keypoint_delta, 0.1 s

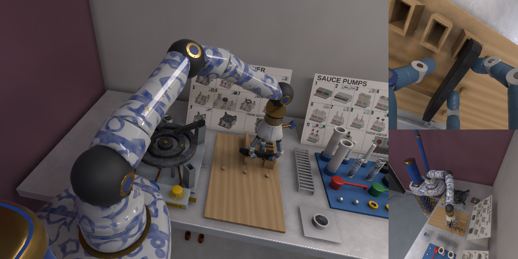R 289 628 661, 1 100 0, -18 0 -98, 50, tips 0 -33 147, 28 16 146, -29 17 146. Base. Camera 701, 4 62 78, 100 -6 0

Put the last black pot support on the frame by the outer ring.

R500500500499500496501500505t500504500i496497500m504497500 B500500500
